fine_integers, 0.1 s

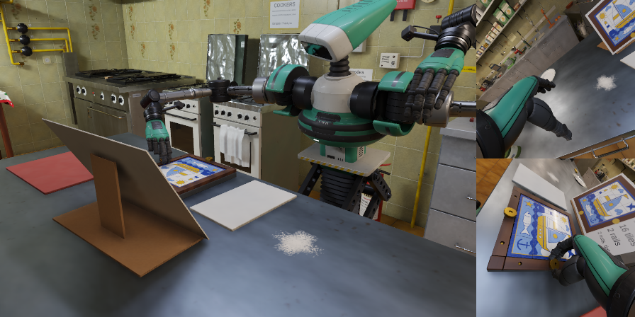R 488 -414 47, 0 3 -100, 42 91 3, 14, tips 5 32 123, 26 58 125, 8 65 126, -9 40 61, -20 39 55. L 378 366 307, 16 0 -99, -99 0 -16, 96, tips 15 12 123, 21 -106 124, 4 -106 125, -13 -107 122, -28 -104 102. Base. Camera 1163 598 468, -68 -65 -34, -69 72 -1
48839,-41390,4662,-6740,-30621,-427,1392,504,3240,12251,2567,5808,12474,808,6455,12581,-940,4015,6090,-2041,3929,5477,37818,36593,30729,-21430,21335,-1682,9600,1504,1199,12309,2110,-10567,12423,396,-10620,12530,-1255,-10690,12154,-2813,-10439,10221,0,0,0

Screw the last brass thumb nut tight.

49002,-41431,4700,-7230,-30585,-461,0,2403,6126,11003,2094,4626,11923,545,4634,11719,-994,4022,5860,-2045,3930,5276,37930,36590,30688,-21430,21336,-1670,9600,1504,1198,12309,2110,-10566,12423,396,-10620,12530,-1255,-10690,12154,-2813,-10439,10221,6,-6,-1
